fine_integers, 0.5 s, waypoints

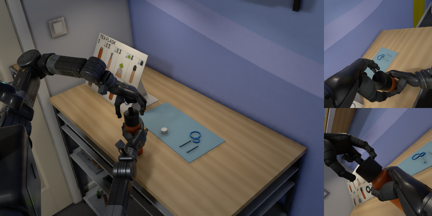R 413 334 116, -19 98 3, 98 19 12, 25, tips 25 39 122, 20 100 125, 3 59 122, -15 65 123, -31 111 98. L 426 298 197, -1 0 -100, -100 7 1, 68, tips 15 -5 124, 24 -88 125, 6 -88 125, -10 -41 65, -22 -39 59. Base. Camera 277 -698 900, 22 79 -57, 95 -31 -6
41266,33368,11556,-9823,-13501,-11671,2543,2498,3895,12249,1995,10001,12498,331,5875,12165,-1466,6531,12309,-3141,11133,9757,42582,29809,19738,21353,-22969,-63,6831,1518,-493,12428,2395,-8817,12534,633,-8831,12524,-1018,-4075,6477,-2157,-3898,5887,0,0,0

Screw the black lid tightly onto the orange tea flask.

41338,33350,11540,-9812,-13471,-11665,1035,2251,6875,10933,2130,9658,12604,415,5032,11900,-1323,5718,12127,-3142,11148,9760,42716,29790,19693,30107,-8838,-138,6834,1528,-524,12430,2323,-8824,12539,637,-8810,12522,-1020,-4095,6542,-2150,-3912,5947,10,8,-2
